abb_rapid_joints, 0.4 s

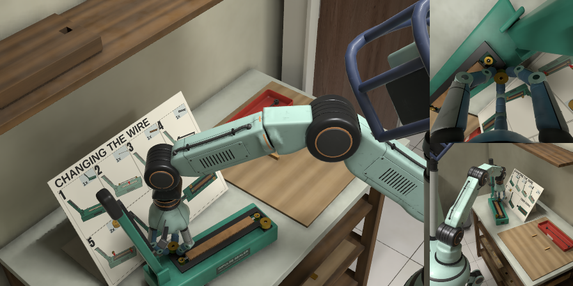R joints -38 36 68 -7 67 34, 464 371 86, 0 1 -100, 99 12 0, 21, tips 0 -19 147, 16 8 146, -17 8 146. Torso joints 151. Base. Camera -242 953 1214, 51 -54 -67, -75 -66 -4
MoveAbsJ [-38.3,35.5,68.4,-6.8,66.9,33.6], vmax, fine, tool0;
g_MoveTo 20.8;
Set_thumb [0.0,-18.5,146.8];
Set_index [16.1,8.2,146.1];
Set_middle [-16.8,8.1,146.0];
Set_torso [150.8];
Set_base [0.0,0.0,0.0];

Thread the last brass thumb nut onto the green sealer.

MoveAbsJ [-38.1,35.5,68.1,-6.8,67.1,22.4], vmax, fine, tool0;
g_MoveTo 28.7;
Set_thumb [0.0,-23.4,147.2];
Set_index [19.5,10.7,146.3];
Set_middle [-20.9,10.5,146.3];
Set_base [-0.1,0.2,0.0];
